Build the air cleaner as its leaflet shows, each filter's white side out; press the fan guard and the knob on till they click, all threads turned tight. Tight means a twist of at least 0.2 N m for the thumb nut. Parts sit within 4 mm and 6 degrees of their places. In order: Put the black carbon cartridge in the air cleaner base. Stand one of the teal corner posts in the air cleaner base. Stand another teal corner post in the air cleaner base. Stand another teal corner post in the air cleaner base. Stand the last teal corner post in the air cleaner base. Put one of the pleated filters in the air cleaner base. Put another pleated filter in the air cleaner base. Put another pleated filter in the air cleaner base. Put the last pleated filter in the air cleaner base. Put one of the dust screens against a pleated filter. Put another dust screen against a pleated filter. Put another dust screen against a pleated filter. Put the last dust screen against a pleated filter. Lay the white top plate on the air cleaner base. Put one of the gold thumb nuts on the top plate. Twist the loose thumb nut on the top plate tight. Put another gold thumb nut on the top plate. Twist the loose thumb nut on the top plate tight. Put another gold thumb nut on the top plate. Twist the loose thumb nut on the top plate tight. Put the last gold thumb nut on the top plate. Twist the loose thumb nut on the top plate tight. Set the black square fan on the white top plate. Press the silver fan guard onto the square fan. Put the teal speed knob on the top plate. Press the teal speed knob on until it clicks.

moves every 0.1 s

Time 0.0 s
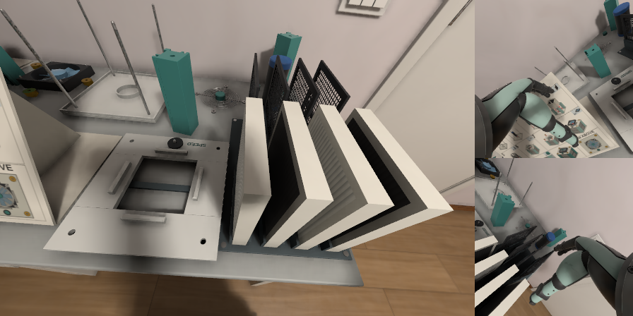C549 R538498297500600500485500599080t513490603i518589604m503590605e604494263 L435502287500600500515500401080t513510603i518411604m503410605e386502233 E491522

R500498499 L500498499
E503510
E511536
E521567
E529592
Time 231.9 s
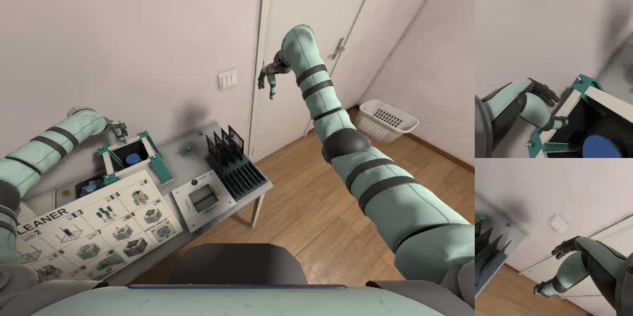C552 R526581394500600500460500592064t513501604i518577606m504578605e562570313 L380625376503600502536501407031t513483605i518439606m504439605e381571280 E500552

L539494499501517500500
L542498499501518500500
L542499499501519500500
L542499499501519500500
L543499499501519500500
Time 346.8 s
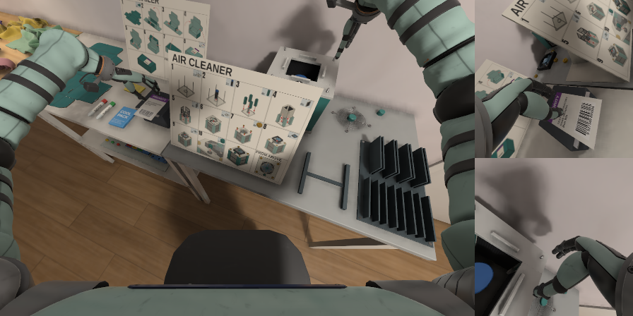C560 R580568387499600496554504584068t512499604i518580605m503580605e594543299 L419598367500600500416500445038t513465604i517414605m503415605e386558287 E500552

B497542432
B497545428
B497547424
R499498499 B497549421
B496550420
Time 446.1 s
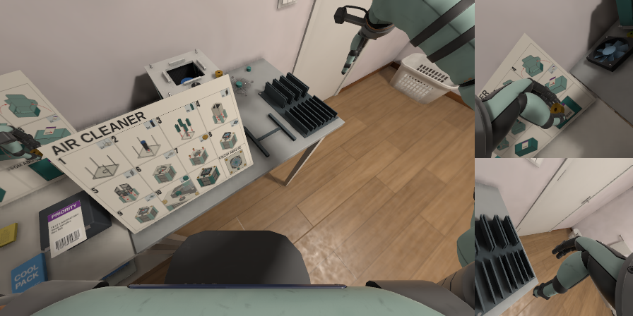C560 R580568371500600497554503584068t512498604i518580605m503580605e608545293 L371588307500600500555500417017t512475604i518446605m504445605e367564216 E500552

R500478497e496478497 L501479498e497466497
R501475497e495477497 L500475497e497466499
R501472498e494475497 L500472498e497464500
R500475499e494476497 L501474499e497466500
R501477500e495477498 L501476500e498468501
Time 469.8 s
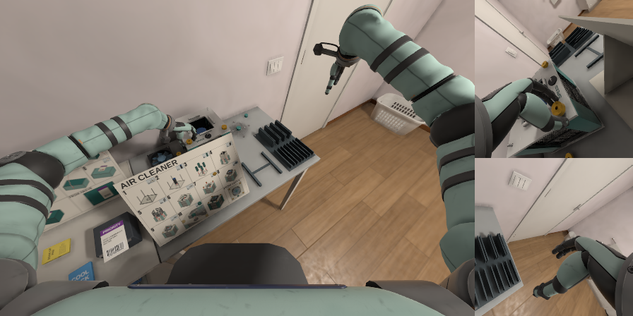C552 R580573387500600497554503584068t512498604i518580605m503580605e601547304 L448627372499600500427499432034t513484605i518438605m504437605e394570295 E500552

L501498498500452499500
L502499499500452500500
L501499500501451500500
L500498500501451500500
L500498499501451501500
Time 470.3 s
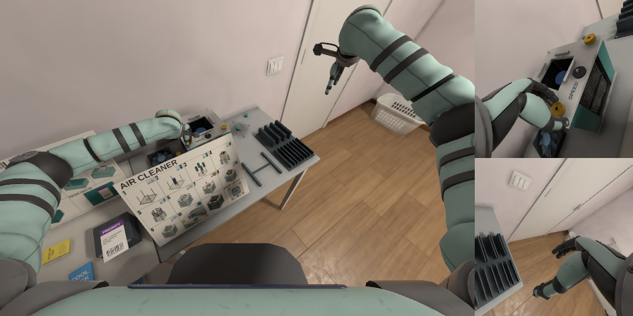C552 R580573387499600497554503584068t512498604i518580605m503580605e601547304 L448627372501600499510499400034t513484605i518438605m504437605e397571296 E500552

L500498499500451501500
L500498499500451501500e538508519
L500499498500452502500
L501499498500457502500
L501499498499464501500
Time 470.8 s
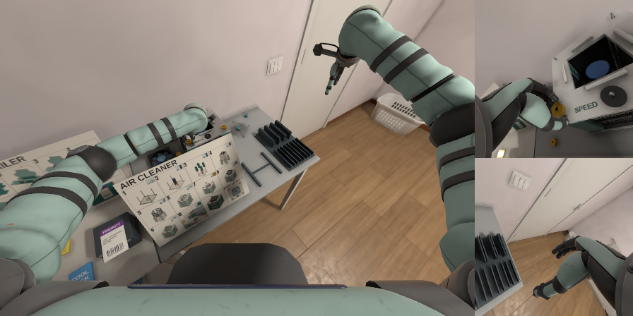C552 R580573387499600497554503584068t512498604i518580605m503580605e601547304 L448627372501600501584500446034t513484605i518438605m504437605e415576305 E500552

L500498498499478501500
hold
hold
hold
Lt500496500i500502500m500503500
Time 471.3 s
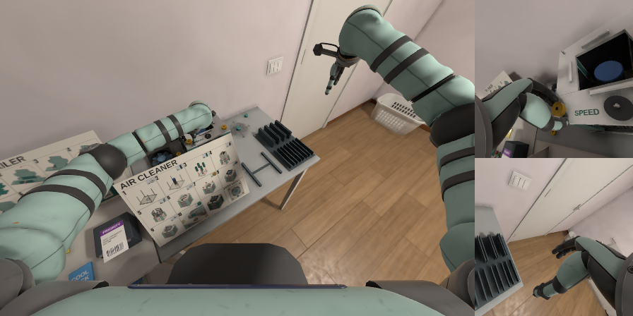C552 R580573387499600497554503584068t512498604i518580605m503580605e601547304 L448627372500600500593500463034t513484605i518438605m504437605e420576307 E500552

Lt500494500i500504500m500505500
Lm500505500
Lt500495500i500504500m500505500
Lt500496500i500504500m500505500
Lt500496500i500504500
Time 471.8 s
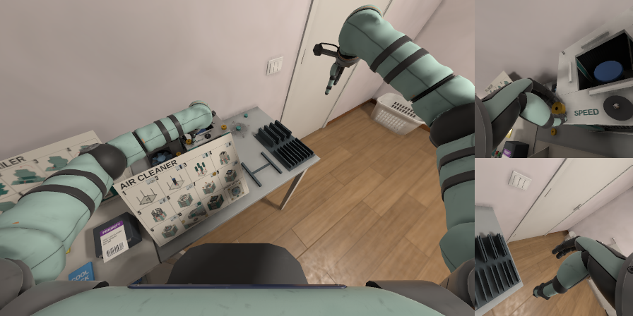C552 R580573387499600497554503584068t512498604i518580605m503580605e601547304 L448627372500600500593500463020t513477605i518443605m504445606e420576307 E500552

Lt500499500i500499500m500501500
Lt500492498i500504499m500502499
Lt501484495i500509497m500504498
Lt501480493i500512496m500506497
hold
Li499513497m500507498
L499498499500502500500t502481493
L499498499500515500500i499513496
L499499499500530500500
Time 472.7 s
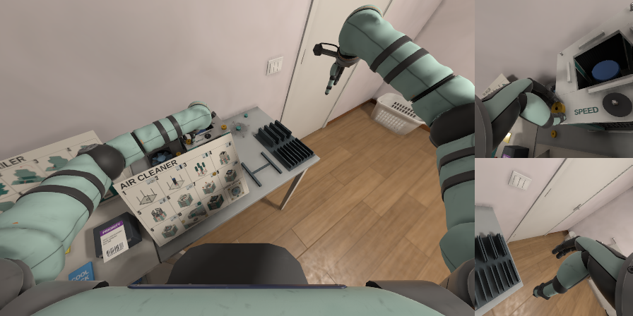C552 R580573387499600497554503584068t512498604i518580605m503580605e600547304 L448627372500600500589500454017t513475604i518445605m503447605e418576306 E500552

L498499499500541500500e466495488
L499499499500546499500t502482494i499511496m501505498
L499499499500548499500t502482494i499510497
L499499499500549499500t502483494m500504498
L500499499500549499500t501482494i500511497
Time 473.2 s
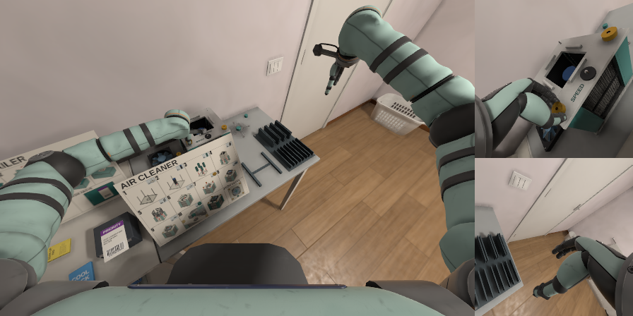C552 R580573388499600497554503584068t512498604i518580605m503580605e601547304 L448627372499600500524500403017t514476604i517445605m503447605e400573298 E500552

L500499498500549499500t501481493e478486490
L500499498500550499500i500512496m501505498
L500499499500549499500
L499499499500548499500i499513496
L500499499500548499500
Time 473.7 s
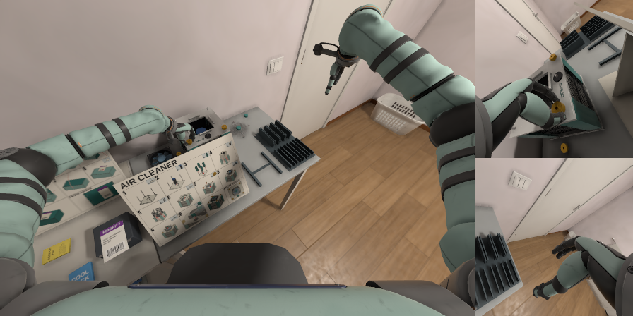C552 R580573387500600497554503584068t512498604i518580605m503580605e601547304 L448627372499600500444499417017t513475604i518444605m504446605e393567295 E500552

L500498499500549499500
L500498499500548499500
L501499498500544499500
L501498498500537500500
L501498498500522500500
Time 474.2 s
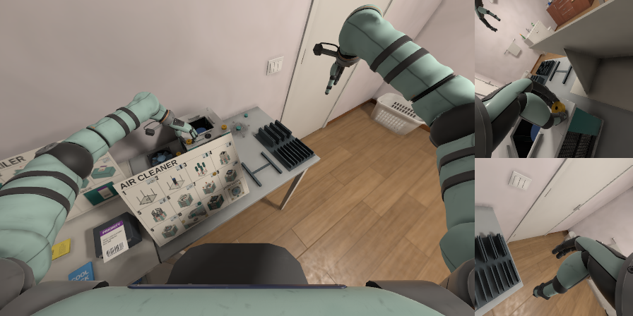C552 R580573387500600497554503584068t512498604i518580605m503580605e601547304 L447627372500600501400500496017t514475604i517444605m504446605e408571303 E500552

hold
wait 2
Lt500486496i500510497m500504499
Lt500495499i500503499m500501500
Lt500501500i500499500m500499500
Lt500501500
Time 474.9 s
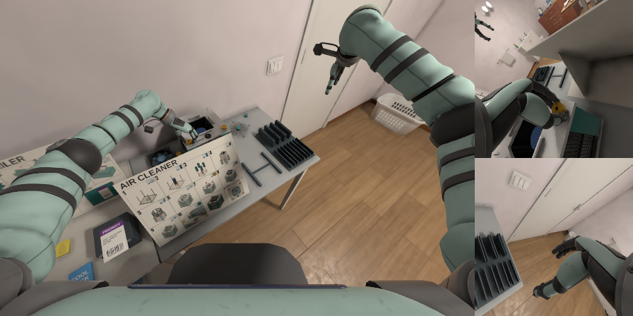C552 R580573387499600497554503584068t512498604i518580605m503580605e601547304 L448627372500600501400500502020t514477604i517443605m503446605e410571305 E500552

Lt500501500i500498500m500498500
Lt500501500i500497500m500497500
Lt500505500i500494500m500493500
Lt500507500i500496500
Lt499505500
Lm500498500
Li501500500
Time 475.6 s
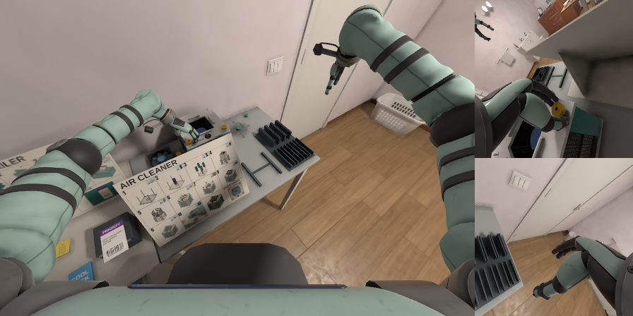C552 R580573387499600497554503584068t512498604i518580605m503580605e601547304 L448627372500600501400500502033t513484604i517438605m503438605e410571305 E500552

hold
L500498498500498500500
L500498498500485500500
L499498499500470500500
L499498498500459500500
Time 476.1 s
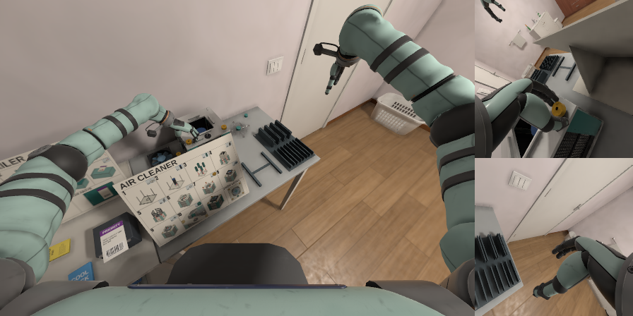C552 R580573387499600497554503584068t512498604i518580605m503580605e601547304 L447627372499600500404499471034t513484604i518438605m503437605e403571301 E500552

L499498498500453500500
L500498498501452500500
L501499499501452499500
L502499499500452499500
L502498499500452500500
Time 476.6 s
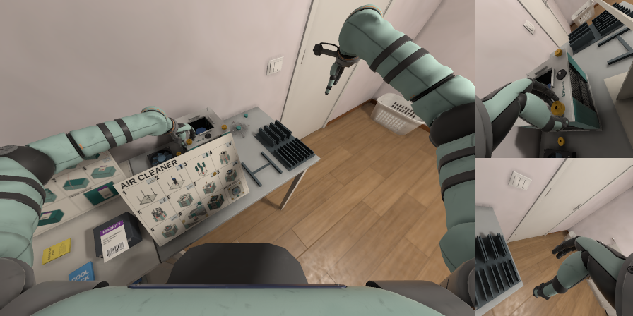C552 R580573387499600497554503584068t512498604i518580605m503580605e601547304 L447627372499600499456498410034t513484604i518438605m503437605e393565295 E500552

L501498499501451500500
L501498500502450500500
L500498500501451501500
L500498499500451501500e532508518
L500498499500451501500
